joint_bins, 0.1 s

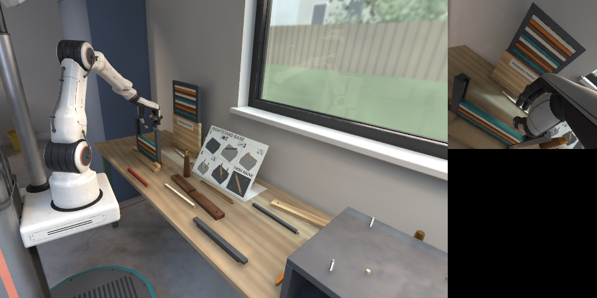R joints -57 18 100 -61 47 67, 500 493 1003, 9 2 -100, 98 16 9, 26, tips 21 43 177, 34 90 178, 9 90 178, -14 58 90, -30 56 82. Torso joints 499. Base. Camera 71 -948 1461, 52 77 -38, 84 -54 5

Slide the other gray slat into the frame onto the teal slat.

135 120 133 132 125 120 50 128 128 128 128 128 128 128 128 128 128 128 128 128 128 128 128 128 128 128
